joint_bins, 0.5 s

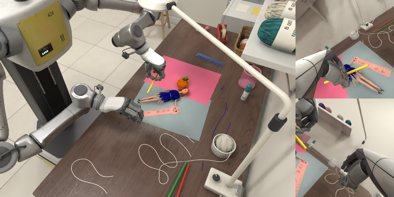R joints 40 47 -69 125 -26 -69 86, 617 -91 112, 66 14 -74, 72 16 67, 24, tips 15 30 134, 25 71 135, 7 70 135, -11 71 132. L joints 63 51 -66 132 41 -99 96, 584 130 122, 0 0 -100, -99 -16 0, 0, tips 18 -42 122, 19 -59 124, 7 -48 68, -11 -46 61. Torso joints 604. Camera 904 -530 833, -31 58 -76, 88 48 0

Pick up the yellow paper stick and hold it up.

128 128 128 128 127 128 128 59 128 128 128 128 128 128 128 128 128 128 128 128 158 85 106 101 137 115 159 0 128 128 128 128 128 128 128 128 128 128 128 128 129
